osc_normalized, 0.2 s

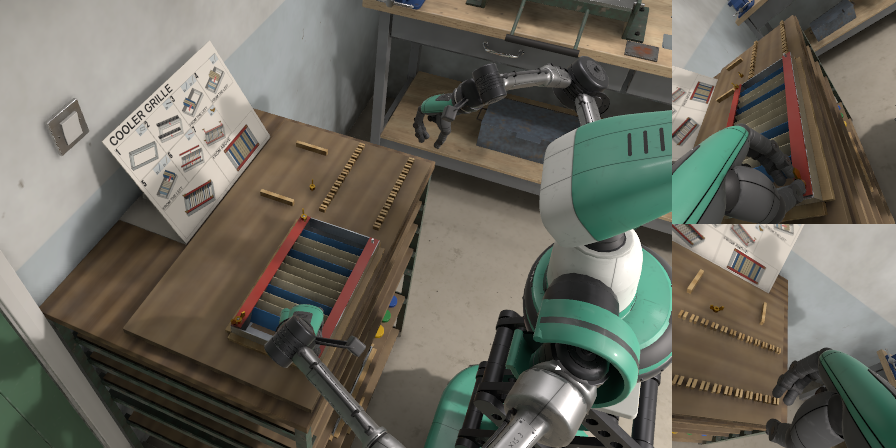R 433 -263 191, -1 0 -100, 94 -35 -1, 22, tips 15 28 125, 24 65 125, 6 65 125, -10 40 66, -22 39 60. L 486 273 79, 0 0 -100, -29 96 0, 6, tips 26 -39 122, 22 -60 125, 6 -59 125, -10 -40 64, -22 -40 58. Base. Camera 228 778 1080, 25 -61 -75, -92 -40 1

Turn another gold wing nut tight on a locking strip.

[0.000, 0.000, 0.000, 0.000, 0.000, 0.000, 0.55, 0.000, 0.000, 0.000, 0.000, 0.000, 0.000, 0.000, 0.000, 0.000, 0.000, 0.000, 0.000, 0.000, 0.000, 0.000, 0.000, 0.000, 0.000, 0.005, -0.002, -0.126, 1.00, 0.004, -0.039, -0.010, -0.002, 0.019, -0.009, 0.000, 0.009, -0.006, 0.000, 0.000, -0.017, 0.004, 0.000, -0.013, 0.000, 0.000, 0.000]
